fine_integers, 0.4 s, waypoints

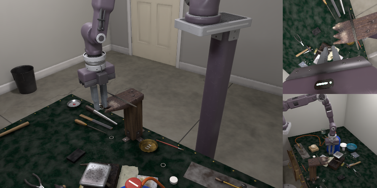R 520 -24 258, 0 -1 -100, -99 -14 1, 18. Camera 737 656 708, -42 -75 -50, -87 50 -1
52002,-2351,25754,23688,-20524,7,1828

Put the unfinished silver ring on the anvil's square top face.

59550,10378,19142,23761,-20569,42,0
